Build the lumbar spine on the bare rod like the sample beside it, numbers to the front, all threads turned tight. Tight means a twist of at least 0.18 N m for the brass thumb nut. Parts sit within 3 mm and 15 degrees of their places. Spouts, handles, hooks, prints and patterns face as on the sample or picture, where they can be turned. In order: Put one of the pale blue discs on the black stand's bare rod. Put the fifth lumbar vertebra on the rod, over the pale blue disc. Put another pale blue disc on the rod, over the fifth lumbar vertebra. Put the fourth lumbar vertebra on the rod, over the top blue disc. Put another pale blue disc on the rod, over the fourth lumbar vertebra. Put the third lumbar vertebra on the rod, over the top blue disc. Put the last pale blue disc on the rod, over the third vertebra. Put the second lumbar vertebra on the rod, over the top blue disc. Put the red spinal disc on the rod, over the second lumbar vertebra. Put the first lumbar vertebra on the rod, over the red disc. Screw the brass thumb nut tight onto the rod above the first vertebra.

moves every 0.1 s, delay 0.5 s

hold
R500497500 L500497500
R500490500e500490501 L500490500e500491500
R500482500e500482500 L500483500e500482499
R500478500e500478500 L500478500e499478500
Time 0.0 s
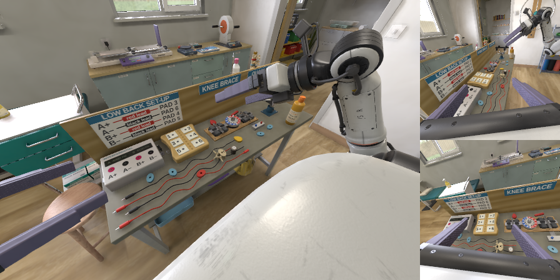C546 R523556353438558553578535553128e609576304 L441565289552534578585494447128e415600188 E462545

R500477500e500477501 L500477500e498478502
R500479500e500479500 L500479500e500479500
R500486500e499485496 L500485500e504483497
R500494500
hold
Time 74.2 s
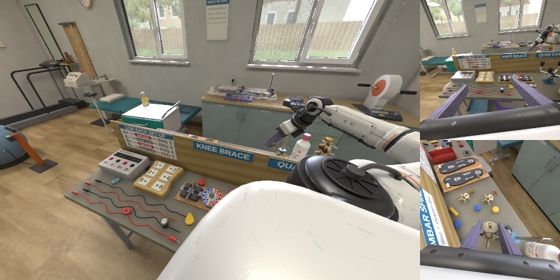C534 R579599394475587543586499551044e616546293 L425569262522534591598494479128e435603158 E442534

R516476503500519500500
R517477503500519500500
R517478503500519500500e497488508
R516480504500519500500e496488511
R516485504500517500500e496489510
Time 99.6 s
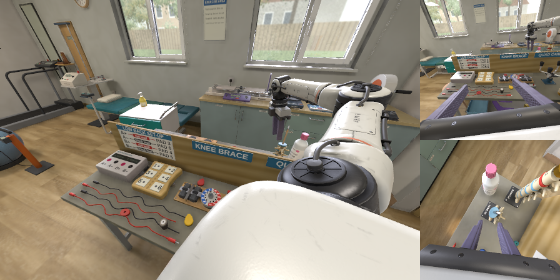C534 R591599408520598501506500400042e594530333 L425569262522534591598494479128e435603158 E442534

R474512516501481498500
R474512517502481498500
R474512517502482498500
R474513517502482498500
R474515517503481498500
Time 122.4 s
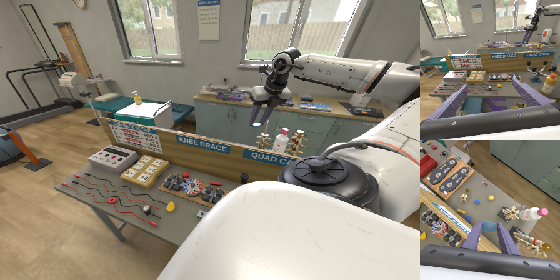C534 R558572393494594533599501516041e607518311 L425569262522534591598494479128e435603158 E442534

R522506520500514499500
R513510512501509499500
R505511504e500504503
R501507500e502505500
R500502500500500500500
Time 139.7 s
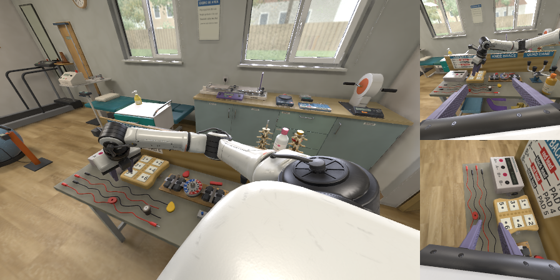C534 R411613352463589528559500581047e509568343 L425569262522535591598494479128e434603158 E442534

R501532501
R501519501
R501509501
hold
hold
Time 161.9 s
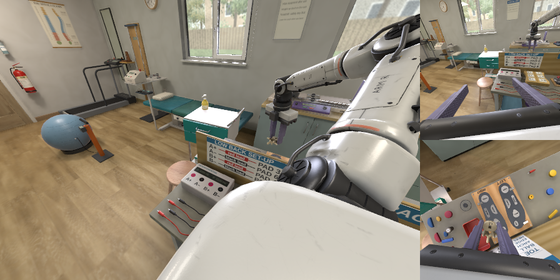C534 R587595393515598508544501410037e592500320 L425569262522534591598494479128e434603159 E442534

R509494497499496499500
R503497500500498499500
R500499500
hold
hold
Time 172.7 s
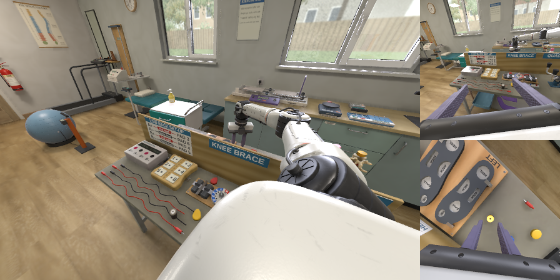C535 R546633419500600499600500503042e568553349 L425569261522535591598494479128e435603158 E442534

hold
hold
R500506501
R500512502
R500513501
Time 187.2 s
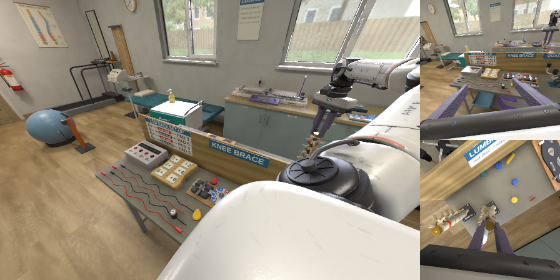C534 R624583385500600499480501598026e604513313 L425569262522534591598494479128e435604159 E442534

R499500502501551500500
R499500502501550500500
R499500502501550500500
R499500502501551500500
R499500502500551499500
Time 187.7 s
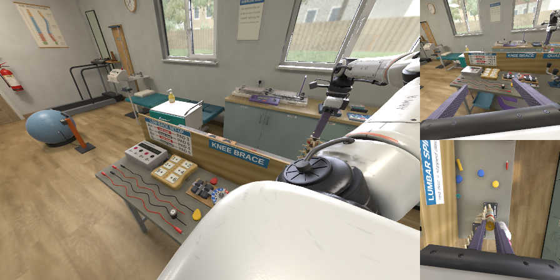C534 R624583385500600499569501573026e602510313 L425569262522534591598494479128e435604158 E442534

R499500502500551499500e494493503
R499500502500550499500
R499500502500550499500
R499500502500551499500
R499500502500551499500
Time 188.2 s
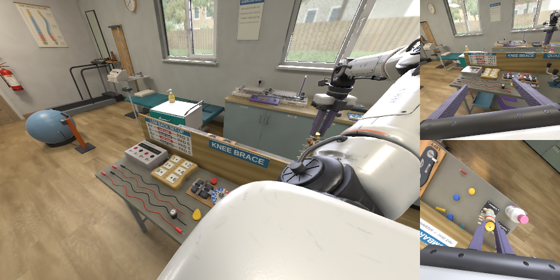C534 R624583385499600500599501485026e599505315 L425569262522534591598494479128e435604158 E442534

R499500502500551500500
R499500502500551500500
R499500502500550500500
R499500502500550500500
R499500502500551500500
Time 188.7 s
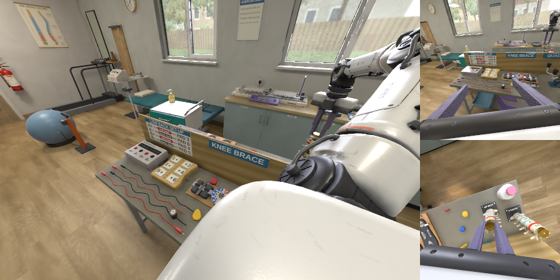C534 R624583385500600500544500410026e595502317 L425569262522534591598494479128e435604158 E442534

R499500502500551500500
R499500502500551500500
R499500502500547500500
R499500502500529500500
R499500502500510500500
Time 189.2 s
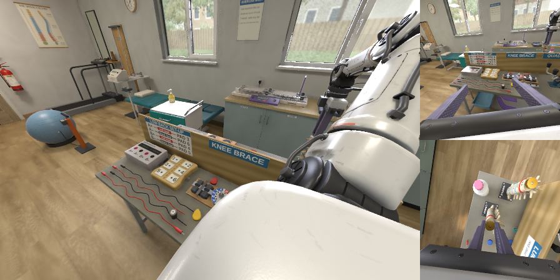C534 R624583385500600500451500413026e589498321 L425569262522534591598494479128e435604158 E442534

R499500502500502500500
hold
R499500502500500500511
R499500502500497500500
R499500502500492500500
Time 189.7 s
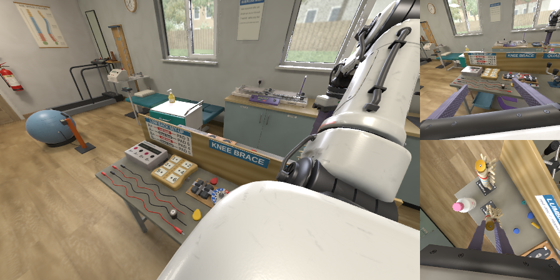C534 R624583385500600500403500477026e583496325 L425569262522534591598494479128e435604158 E442534

R499500502500475500500
R500500501500458500500
R501500500500451500500e514505490
R500499500500450500500
R500500500500450500500
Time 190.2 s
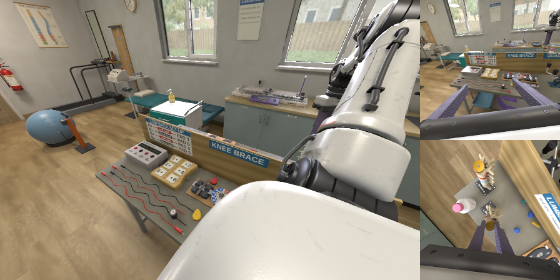C534 R624583385500600500403500475027e583496325 L425569262522534591598494479128e435604158 E442534

R500500500500450500500
R500500500500450500500
R500500500500450500500
R500500500500450500500
R500500500500450500500
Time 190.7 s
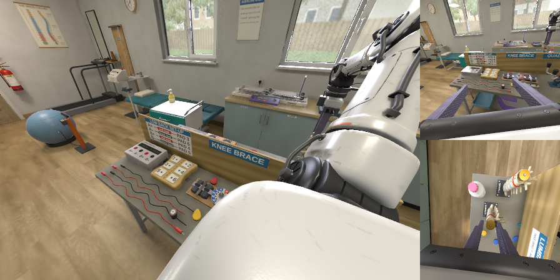C534 R623583385500600500452500412037e589498321 L425569262522534591598494479128e435604158 E442534

R500500500500450500500
R499500500500450500500
R500500500500450500500
R500500500500450500500
R500500500500450500500
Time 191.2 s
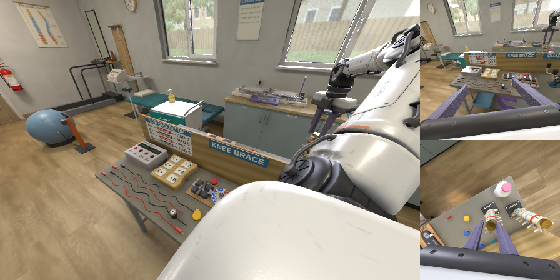C534 R624583385500600500545500411037e594501317 L425569262522534591598494479128e435604158 E442534

R500500500500450500500
R500500500500450501500
R500500500500450500500
R500501500500450500500
R499500500500449500500
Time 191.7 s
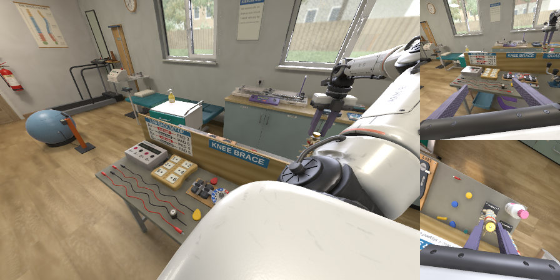C534 R623583385500600500599500487037e599505315 L425569262522534591598494479128e435604158 E442534

R499500500500449500500
R500500500500450500500
R500500500500450500500
R500500500500450500500
R500500500500450500500e504509500
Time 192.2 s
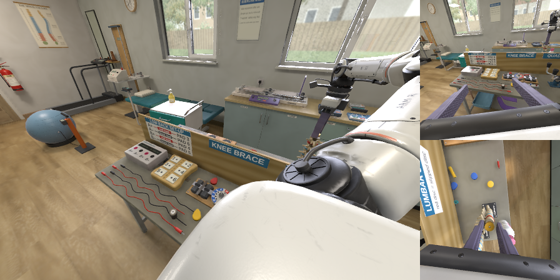C534 R624583385500600500567500574037e602509313 L425569262522534591598494479128e435604158 E442534

R500500500500454500480
hold
R500500500499499499500
R500500500499505499500
hold
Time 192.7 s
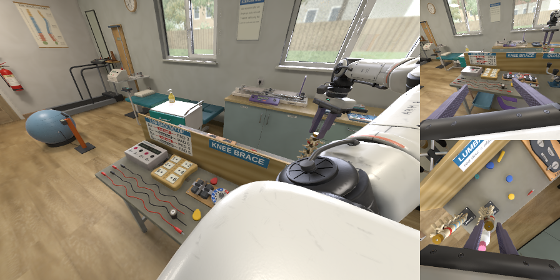C534 R623583385500600500477500597037e604513312 L425569262522534591598494479128e435604158 E442534

R499500502501501501500
hold
hold
R499500502501500500500
hold
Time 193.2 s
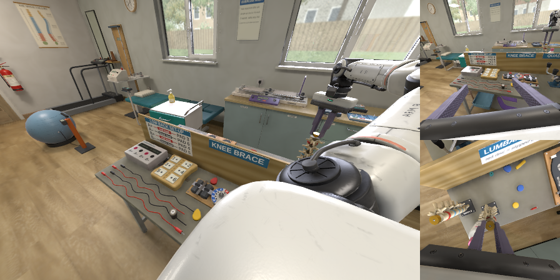C534 R624583385500600499451501587025e605515313 L425569262522534591598494479128e435604159 E442534

hold
R498500502501520500500
R498500502501541500500
R499500502501548500500
R499500502501550500500
R499500502501551500500
R498500502501551500500e498495500
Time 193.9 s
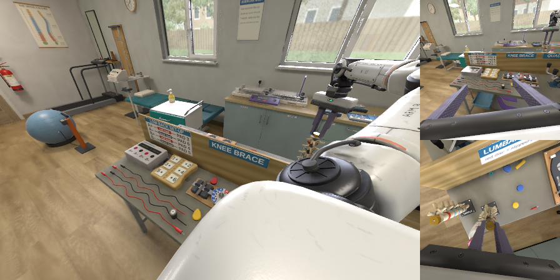C534 R624583385500600499456501590025e605515313 L425569262522534591598494479128e435604158 E442534

R498500503501551500500
R499500503501551500500
R499500503501551499500
R499500503500551499500
R499500503501551500500
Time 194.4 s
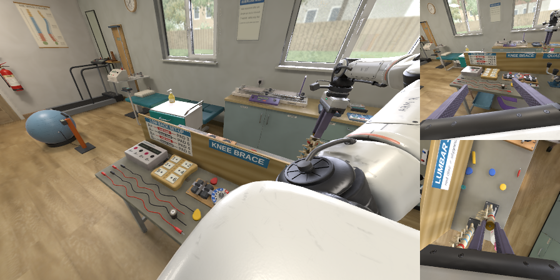C534 R624583384500600499545501589025e603511313 L425569262522534591598494479128e435604158 E442534

R499500503501551500500
R499500503501551499500
R499500503501551499500
R499500503501551499500
R499500503500551499500
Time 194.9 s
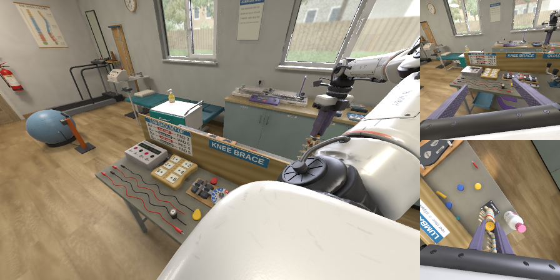C534 R624583385500600499599500514025e601508314 L425569262522534591598494479128e435604159 E442534

R499500503500551500500
R499500502500551500500
R499500502500551499500e492494505
R499500502500551499500
R499500502500551500500
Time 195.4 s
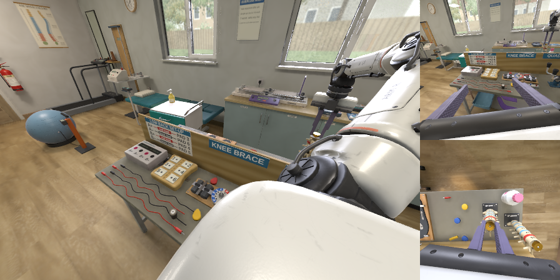C534 R624583385500600500568500426025e597503316 L425569262522534591598494479128e435604159 E442534

R499500502500551500500
R499500502500551500500
R499500502500551500500
R499500502500551500500
R499500502500548500500
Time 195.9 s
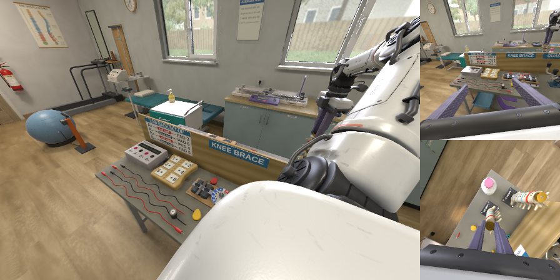C534 R624583385500600500478500402025e592499319 L425569262522534591598494479128e435604159 E442534

R499500502500530500500
R499500502500511500500
hold
hold
R500500500500500500500
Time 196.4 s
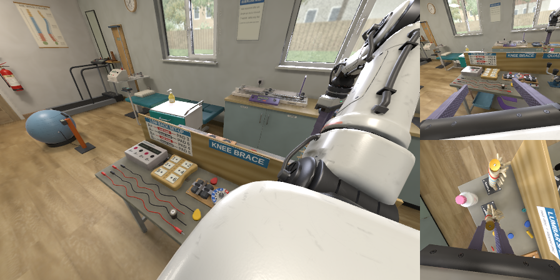C534 R624583385500600500408500462025e586496323 L425569262522534591598494479128e435604159 E442534

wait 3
R499500501500498500511
R499500502500492500500
R499500502500475500500
R499500502500458500500
R499500502501451500500
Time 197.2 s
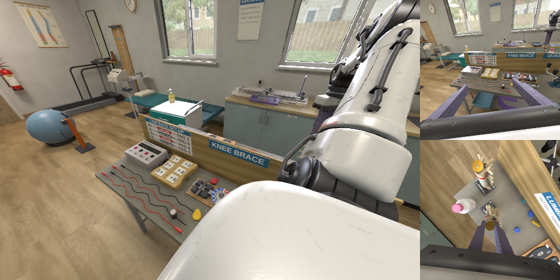C534 R624583384500600500402500479025e584496324 L425569262522534591598494479128e435604158 E442534

R500500500500449500500
R500500500500449500500
R500500500500450500500
R500500500500450500500
R500500500500450500500
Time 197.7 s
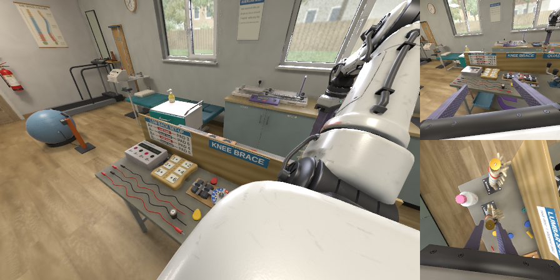C534 R623583385500600500417500445036e586497323 L425569262522534591598494479128e435604158 E442534

R500500500500450500500
R500500500500450500500
R500500500500450500500
R500500500500450500500
R500500500500450500500
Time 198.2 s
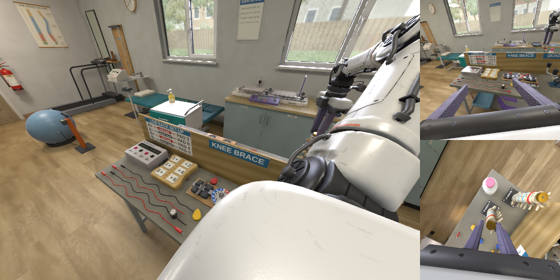C535 R623583385500600500499500400036e592499319 L425569262522534591598494479128e435604158 E442534

R500500500500449500500
R500500500500449500500
R500501500500450500500e509511496
R500501500500450500500
R500500500500450500500
